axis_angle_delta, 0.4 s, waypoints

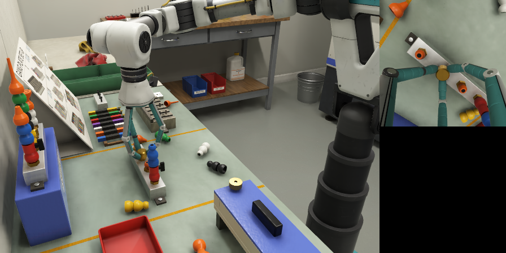R 551 -236 54, 0 0 -100, -8 100 0, 20, tips 0 -16 199, 14 8 199, -15 8 199. Base. Camera 796 452 510, -44 -77 -47, -87 50 -1

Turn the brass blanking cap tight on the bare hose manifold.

position: 0.0 0.0 0.2; rotation: 0.07 -0.89 0.46 0.1; gripper: 2.6; thumb: 0.0 -0.4 0.1; index: 0.3 0.2 0.1; middle: -0.3 0.2 0.0
base: 0.0 0.0 0.0
